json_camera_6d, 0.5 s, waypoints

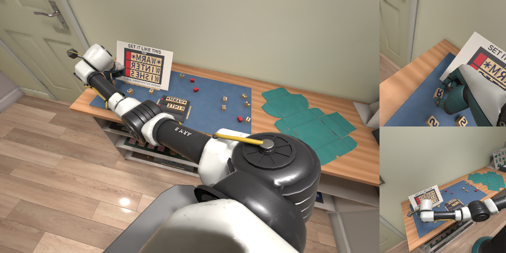R -378 -226 733, -28 52 81, 4 -83 55, 8, tips 15 29 124, 16 62 125, 6 43 71, -10 41 62, -21 40 57. Base. Head -47 52. Camera 567, 7 -55 -83
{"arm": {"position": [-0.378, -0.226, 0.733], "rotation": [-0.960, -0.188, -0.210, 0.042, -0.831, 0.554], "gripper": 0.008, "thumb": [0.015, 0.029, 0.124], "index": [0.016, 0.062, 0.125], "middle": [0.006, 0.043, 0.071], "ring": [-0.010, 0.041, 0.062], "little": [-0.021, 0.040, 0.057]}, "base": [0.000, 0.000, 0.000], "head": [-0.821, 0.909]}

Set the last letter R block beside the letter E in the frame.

{"arm": {"position": [-0.294, -0.221, 0.664], "rotation": [-0.795, -0.601, 0.082, 0.557, -0.670, 0.490], "gripper": 0.000, "thumb": [0.017, 0.046, 0.119], "index": [0.018, 0.046, 0.120], "middle": [0.006, 0.044, 0.065], "ring": [-0.010, 0.041, 0.057], "little": [-0.021, 0.041, 0.053]}, "base": [0.000, 0.000, 0.000], "head": [-0.820, 0.909]}
